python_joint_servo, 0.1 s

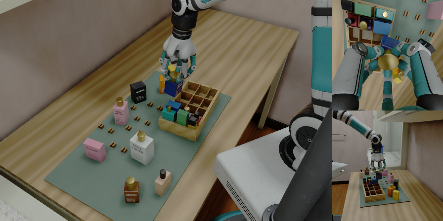R joints -17 11 113 6 54 17, 504 162 945, 1 10 -100, 100 -6 0, 35, tips 0 -24 146, 25 -8 146, 16 21 146, -15 21 147, -23 -7 146. Torso joints 581. Base. Camera -215 538 1545, 66 -31 -69, -42 -91 1
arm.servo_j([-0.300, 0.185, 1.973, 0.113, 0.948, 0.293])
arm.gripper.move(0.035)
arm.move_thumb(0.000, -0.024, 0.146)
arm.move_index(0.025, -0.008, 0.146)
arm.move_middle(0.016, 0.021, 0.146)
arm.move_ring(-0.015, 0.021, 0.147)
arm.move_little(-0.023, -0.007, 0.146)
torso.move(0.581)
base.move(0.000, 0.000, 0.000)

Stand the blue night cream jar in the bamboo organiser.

arm.servo_j([-0.209, 0.216, 1.989, 0.109, 0.904, 0.120])
arm.gripper.move(0.020)
arm.move_thumb(0.000, 0.001, 0.131)
arm.move_index(-0.008, 0.003, 0.123)
arm.move_middle(-0.005, -0.007, 0.123)
arm.move_ring(0.007, -0.010, 0.122)
arm.move_little(0.011, 0.004, 0.122)
